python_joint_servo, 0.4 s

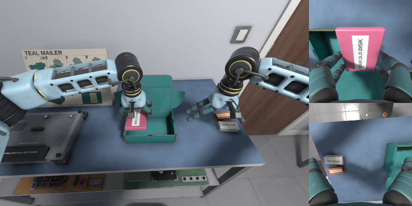R joints 99 59 -90 114 -82 95 147, 432 -221 1000, 0 1 -100, 1 100 1, 112, tips 19 -95 113, 19 94 113, -19 94 113, -19 -93 114. L joints 95 30 -89 102 -92 91 162, 470 71 980, 12 1 -99, -1 100 1, 75, tips 19 45 131, 19 -46 131, -19 -46 132, -19 45 131. Torso joints 675. Base. Head 0 45. Camera 136 -1 1378, 71 0 -71, 0 -100 0
right.servo_j([1.731, 1.024, -1.567, 1.993, -1.440, 1.656, 2.557])
right.gripper.move(0.112)
right.move_thumb(0.019, -0.095, 0.113)
right.move_index(0.019, 0.094, 0.113)
right.move_middle(-0.019, 0.094, 0.113)
right.move_ring(-0.019, -0.093, 0.114)
left.servo_j([1.659, 0.530, -1.558, 1.786, -1.603, 1.581, 2.834])
left.gripper.move(0.075)
left.move_thumb(0.019, 0.045, 0.131)
left.move_index(0.019, -0.046, 0.131)
left.move_middle(-0.019, -0.046, 0.132)
left.move_ring(-0.019, 0.045, 0.131)
torso.move(0.675)
base.move(0.000, 0.000, 0.000)
head.move(-0.001, 0.784)

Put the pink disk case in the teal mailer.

right.servo_j([1.725, 1.174, -1.557, 2.010, -1.449, 1.689, 2.417])
right.move_thumb(0.019, -0.094, 0.113)
right.move_ring(-0.019, -0.094, 0.113)
left.servo_j([1.638, 0.354, -1.601, 1.665, -1.747, 1.500, 2.905])
left.gripper.move(0.060)
left.move_thumb(0.019, 0.033, 0.131)
left.move_index(0.019, -0.027, 0.131)
left.move_middle(-0.019, -0.026, 0.131)
left.move_ring(-0.019, 0.026, 0.130)
head.move(-0.003, 0.783)
